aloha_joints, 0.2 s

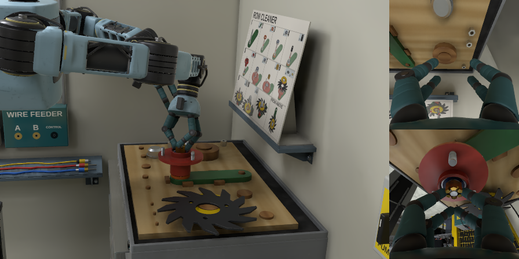R joints 82 -7 -98 61 90 -102 100, 430 24 130, -19 -33 -92, 87 -50 1, 21, tips 18 -19 130, 19 18 131, -19 6 127, -19 -6 127. L joints 76 78 -86 131 60 -70 -32, 453 272 177, 43 -1 -90, 1 100 0, 53, tips 18 35 131, 19 -35 131, -19 -34 131, -19 34 131. Torso joints 900. Base. Camera 217 -1198 563, 19 93 -30, 98 -19 4
[1.325, 1.363, -1.498, 2.295, 1.047, -1.223, -0.557, 0.48, 0.018, 0.035, 0.131, 0.019, -0.035, 0.131, -0.019, -0.034, 0.131, -0.019, 0.034, 0.131, 1.436, -0.123, -1.707, 1.073, 1.565, -1.787, 1.738, 0.19, 0.018, -0.019, 0.130, 0.019, 0.018, 0.131, -0.019, 0.006, 0.127, -0.019, -0.006, 0.127, 0.900, 0.000, 0.000, 0.000]

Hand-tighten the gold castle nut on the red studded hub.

[1.325, 1.364, -1.497, 2.296, 1.048, -1.223, -0.557, 0.47, 0.018, 0.035, 0.131, 0.019, -0.035, 0.131, -0.019, -0.034, 0.131, -0.019, 0.034, 0.131, 1.394, -0.059, -1.628, 1.052, 1.666, -1.753, 2.209, 0.05, 0.018, -0.004, 0.125, 0.019, -0.007, 0.120, -0.019, -0.004, 0.122, -0.019, 0.004, 0.121, 0.900, 0.000, 0.000, 0.000]
